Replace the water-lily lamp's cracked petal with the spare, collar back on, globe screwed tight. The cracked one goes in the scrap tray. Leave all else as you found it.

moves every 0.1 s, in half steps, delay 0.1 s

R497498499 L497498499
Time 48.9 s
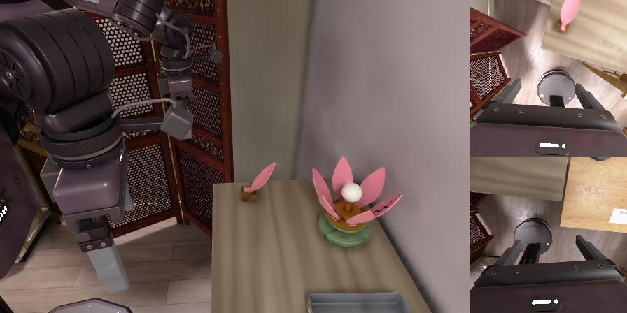C534 R465571312500600500523500403110e407508262 L469587413500600500523500403110e397512440

B501500503
B504501512
L498500501 B509501525
R501500504 B513502537
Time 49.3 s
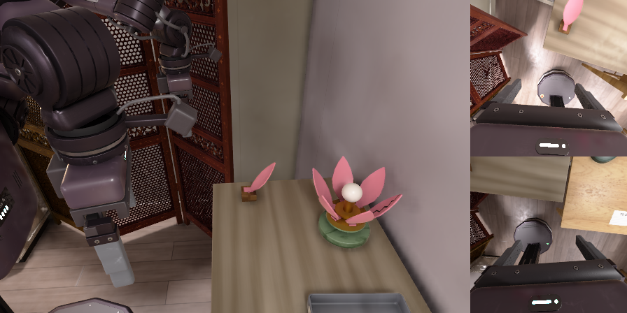C534 R467571314500600500525500403110e409508263 L468586415500600500525500403110e397512441

B516502547
B519503556
B522504564
B524505569
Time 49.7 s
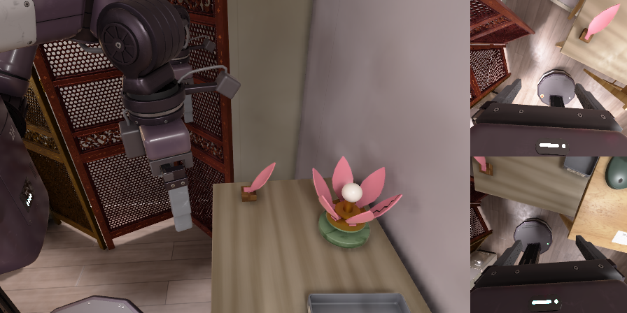C534 R479571335500600500540500408110e428508274 L464587435500600500540500408110e390512448

B524505572
B525505574
B525504574
B524504571
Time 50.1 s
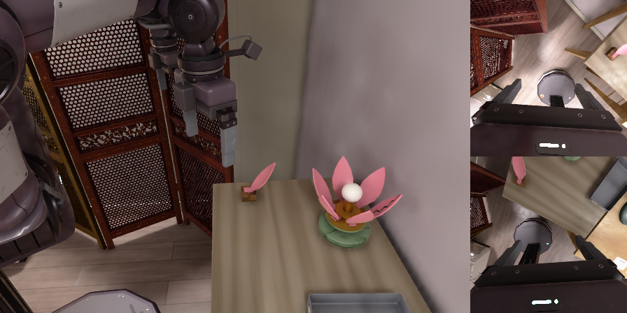C534 R489571367500600500560500420110e453508296 L452587461500600500560500420110e377512457

B522504566
B520504560
B517503552
B514502542
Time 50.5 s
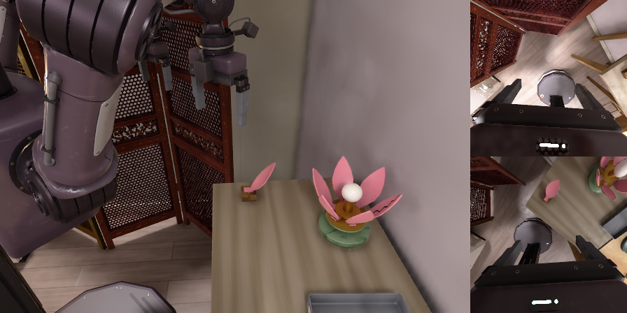C534 R492571397500600500574500433110e471508320 L437587481500600500575500433110e363512463

B511502531
B507501519
hold
hold
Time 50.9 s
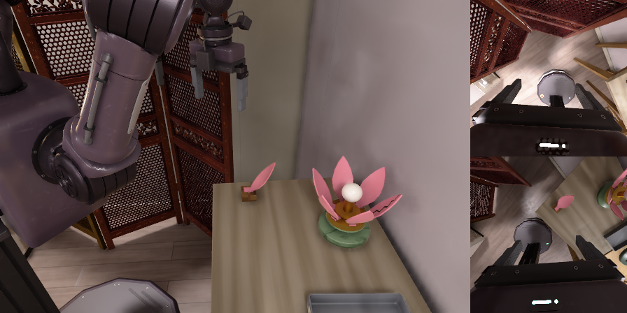C534 R491571409500600500580500440110e478508334 L429587489500600500580500440110e356512464

hold
hold
hold
R498500501
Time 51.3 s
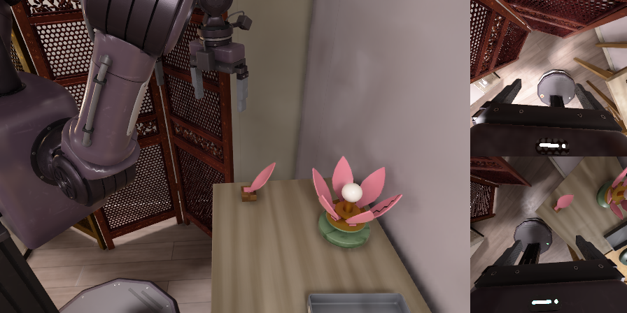C534 R491571408500600500580500439110e478508334 L430586488500600500580500440110e357512464

hold
hold
R513504491500506500460
R531512484500514500460e499500496
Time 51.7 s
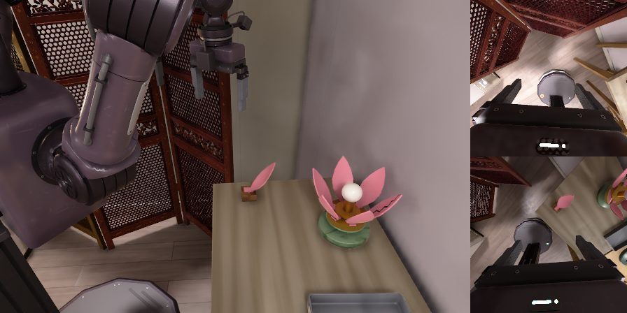C534 R492571408500600500579500439110e478508334 L430587488500600500580500440110e357512464

R553522474498524501460e496500493
R570528465498530501500e498502494
R583530462498534501460e509508496
R584530461498536501468e522512500
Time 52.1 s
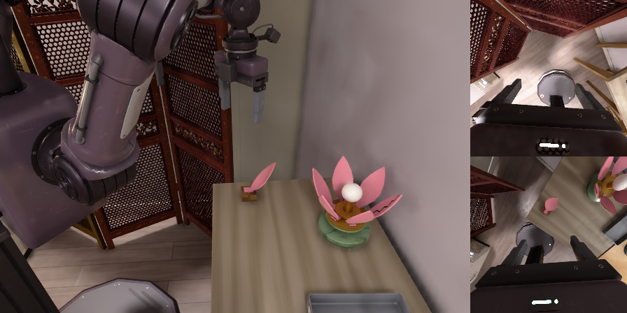C534 R505577402499600499566500425081e478508332 L430587489500600500580500440110e357512464

R584532461498536501500
R584534461498536501500
R583534462498536501500
R583532462500536500500
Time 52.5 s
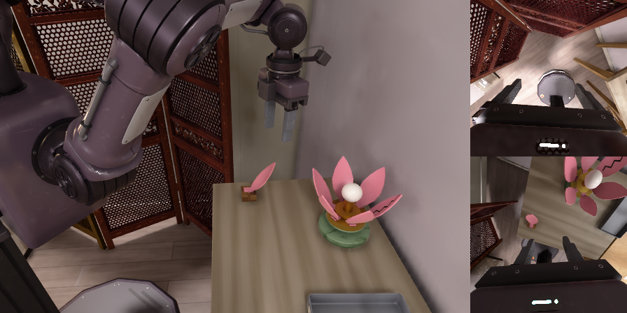C534 R525585394496600499542500409057e484512331 L430587488500600500580500440110e357512464

R583532462500536500500e519508521
R582530460498536501500e517506529
R583530462498536501500e530516531
R582534465500536500500
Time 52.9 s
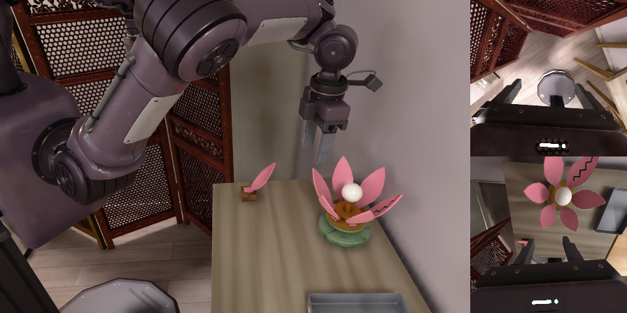C534 R544592385494600499515500401057e489515335 L430587488500600500580500440110e357512464

R578534465500534500500
R567534467500530500500
R546530479500520500500
R524524489500512500500
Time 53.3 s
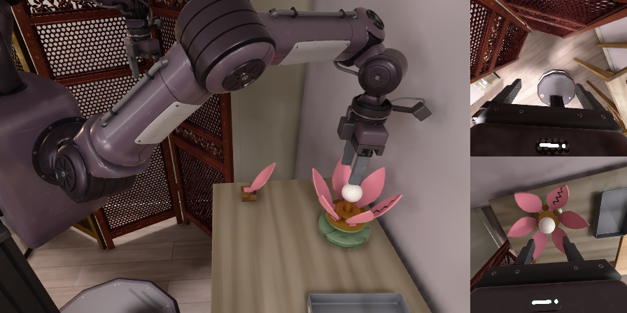C534 R560600378493600501491500400057e497521340 L430587488500600500580500440110e357512464

R508510494
R499500498
hold
hold
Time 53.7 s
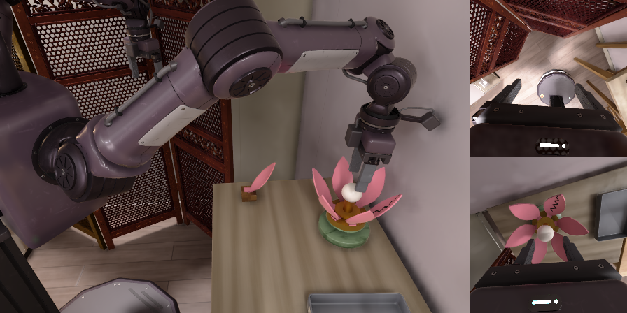C534 R563603377493600501487500401057e499523341 L430587488500600500580500440110e356512464

hold
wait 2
R494496499
hold
hold
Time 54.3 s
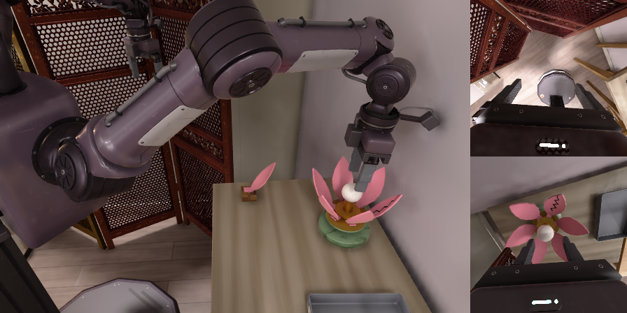C534 R563603377493600501488500401057e499523341 L430587488500600500580500440110e357512464

hold
R497510502
R497526507
R497540509
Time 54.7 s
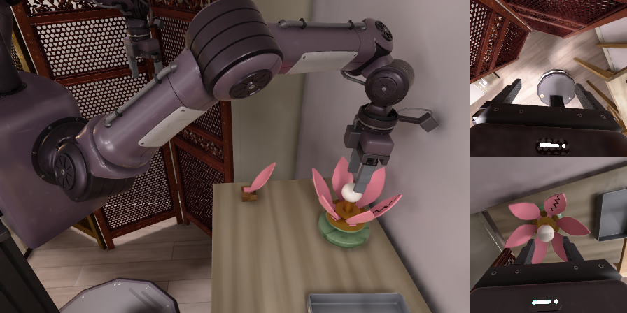C534 R562605377493600501487500401057e499524341 L430587488500600500580500440110e357512464

R497550507
R497552502
R497546502
R496536501
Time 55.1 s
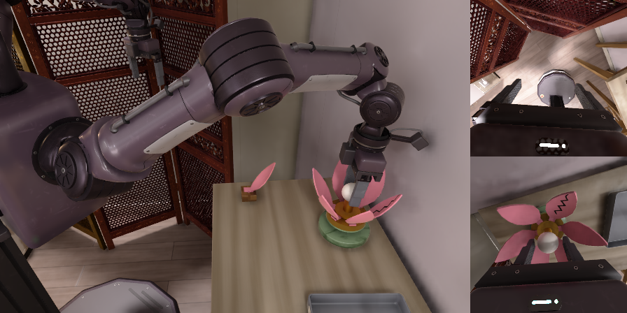C534 R563616379493600501488500401057e503529339 L430587488500600500580500440110e357512464

R497526499499500498480
R497512499
hold
hold
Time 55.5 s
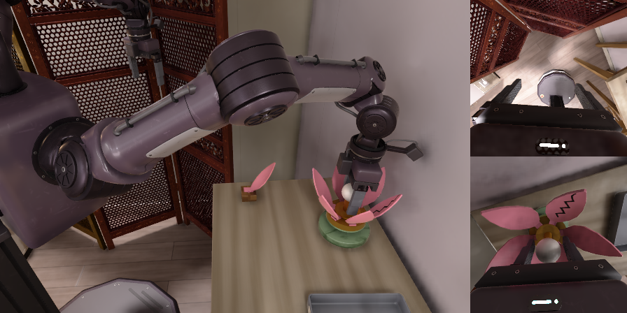C534 R562621379493600500488499401057e504531338 L430587488500600500580500440110e356512464

hold
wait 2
R497502499500500500495
R496506498500492500500
R498506497500454500500
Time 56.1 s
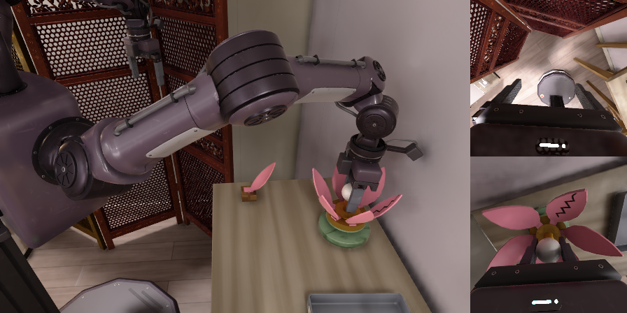C534 R562621379493600500488500401041e504531338 L430587488500600500580500440110e356512464

R498506497500414500500e492480532
R498506497500396500500
R498504497500392500500e492486524
R498504497500392500500e499496513
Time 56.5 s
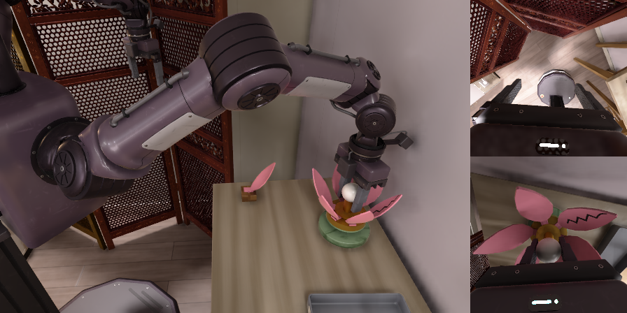C534 R563621379494600497540500409041e503527342 L430587488500600500580500440110e357512464

R498502497500392500500e502502506
R498502497500392500500e501502502
R499502498500390500500e502504496
R499502498500390500500e501500497
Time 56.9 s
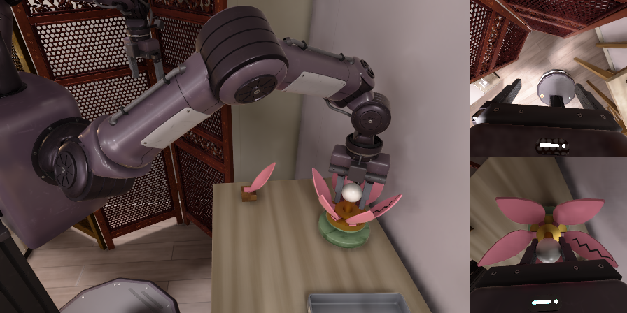C534 R563621378498600494594500467041e502526343 L430587488500600500580500440110e357512464

R499502498500392500500e498498494
R497502499500392500500e497498492
R497502499500392500500e498498489
R497502499500392500500e498500487
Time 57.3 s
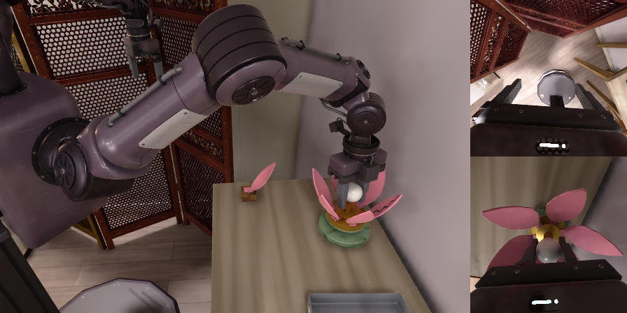C534 R563621378503600494588500547041e501526340 L430587488500600500580500440110e357512464

R497502499499392498500e498498489
R496502501499392498500
R496502501500392500500e496498493
R496502501500392500500e497502492
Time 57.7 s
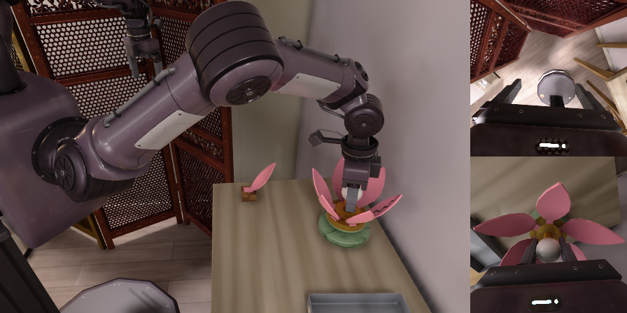C534 R564621379507600498525500597041e499524338 L430587488500600500580500440110e357512464

R494502499500392500500e498502494
R494502499500390500500e500498500
R494502499500390500500e501498502
R494502499500392500500e503502505
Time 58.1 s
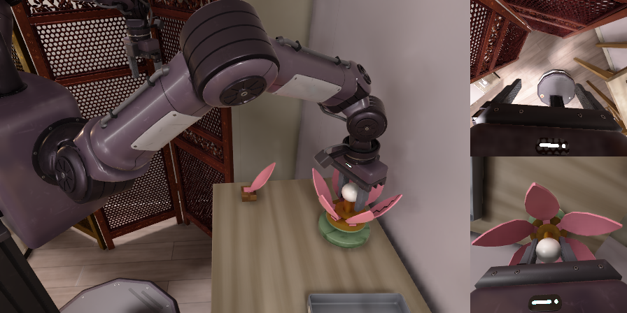C534 R564621379506600504446500584041e498523336 L430587488500600500580500440110e357512464

R494502499500392500500e503504508
R493502497500392500500e505504511
R493502497499392498500e508504512
R493502497499392498500e508504516
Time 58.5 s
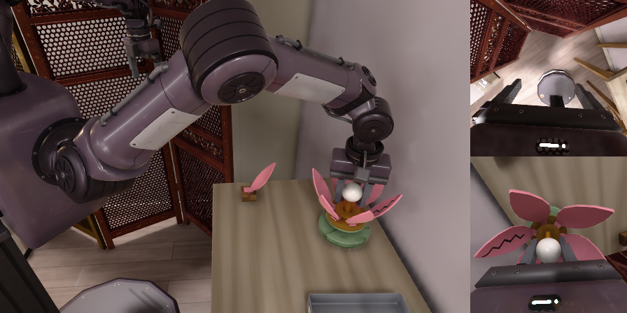C534 R563621380501600507402500518041e498523337 L430587488500600500580500440110e357512464

R495502496500392500500
R495502496500392500500e497490536
R495500496499396498500
R495500496499414498500
